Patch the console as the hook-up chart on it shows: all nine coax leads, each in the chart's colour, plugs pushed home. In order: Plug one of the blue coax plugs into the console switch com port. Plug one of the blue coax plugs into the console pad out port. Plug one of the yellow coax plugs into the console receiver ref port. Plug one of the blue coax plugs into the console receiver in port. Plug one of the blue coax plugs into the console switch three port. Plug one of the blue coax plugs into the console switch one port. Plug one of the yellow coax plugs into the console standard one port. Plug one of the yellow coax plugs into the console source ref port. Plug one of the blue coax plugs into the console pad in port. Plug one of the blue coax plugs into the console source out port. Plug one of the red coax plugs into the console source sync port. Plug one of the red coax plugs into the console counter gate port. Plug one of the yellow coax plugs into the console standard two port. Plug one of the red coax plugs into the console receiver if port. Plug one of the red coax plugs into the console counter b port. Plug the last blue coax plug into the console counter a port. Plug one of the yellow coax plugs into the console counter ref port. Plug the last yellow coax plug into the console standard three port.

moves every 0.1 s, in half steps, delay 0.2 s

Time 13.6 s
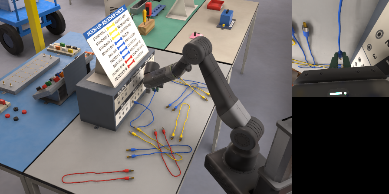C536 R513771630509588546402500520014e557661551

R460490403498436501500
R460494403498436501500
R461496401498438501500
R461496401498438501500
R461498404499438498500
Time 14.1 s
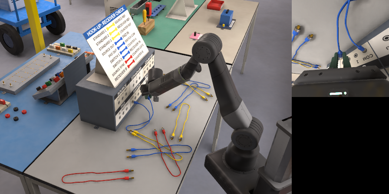C536 R502766604482588544408500462014e563651537

R460500410499440498500
R459504418498446501500
R459508431498454501500
R455516453498464501500
R456520475498474501500
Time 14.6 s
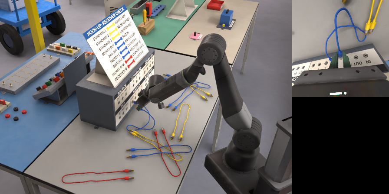C536 R490766579462588527443501418014e566648527

R467518492500486500500
R480512500
R492504503
hold
hold
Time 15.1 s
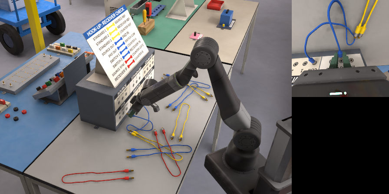C536 R480771572457588519460500408014e559652527

hold
hold
hold
hold
hold
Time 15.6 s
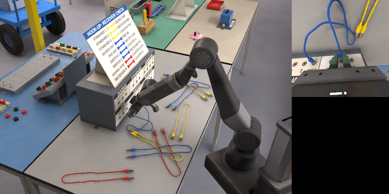C536 R480771572457588519460500408014e559652528

hold
hold
hold
hold
hold
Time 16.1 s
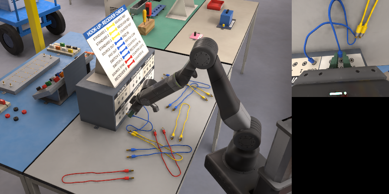C536 R480771572457588519460500408014e559652528

hold
hold
hold
hold
R502498499
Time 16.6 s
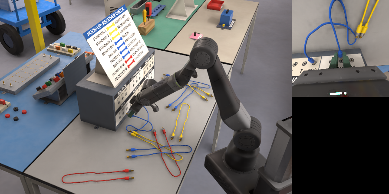C536 R480771572457588519460500408014e559652528

hold
hold
hold
hold
hold
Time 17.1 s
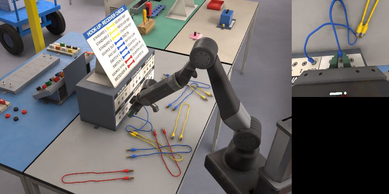C536 R480771572457588519460500408014e559652528

hold
hold
hold
hold
hold
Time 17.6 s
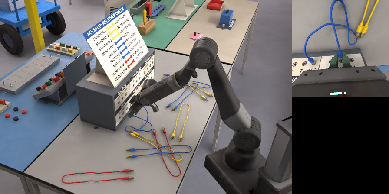C536 R480771572457588519460500408014e558652528

hold
hold
hold
hold
hold
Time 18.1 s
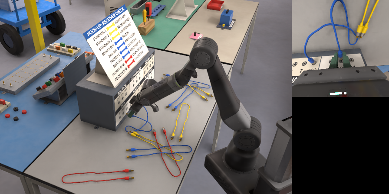C536 R480771572457588519460500408014e558652528

hold
hold
hold
hold
R494500502
